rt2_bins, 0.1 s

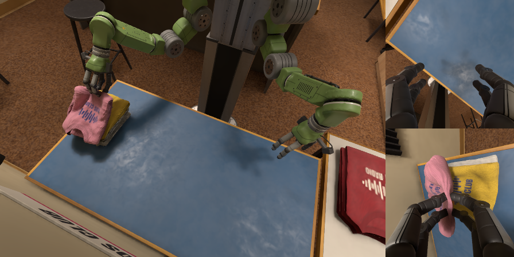R 508 -396 998, 57 -3 -82, -82 4 -57, 1, tips 18 -10 145, 18 7 144, -18 9 144, -18 -9 144. L 404 391 990, 5 -5 -100, 71 -70 7, 100, tips 18 58 147, 18 -58 147, -18 -58 147, -18 58 147. Base. Camera 861 155 1615, -50 -17 -85, -41 91 6

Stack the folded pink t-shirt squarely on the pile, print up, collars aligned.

0 124 128 124 128 129 128 255 128 128 128 128 128 128 128 128 128 128 128 128 128 128 128 128 128 128 53 128 128 128 128 128 128 128 128 128 128 128 128 128 128 128
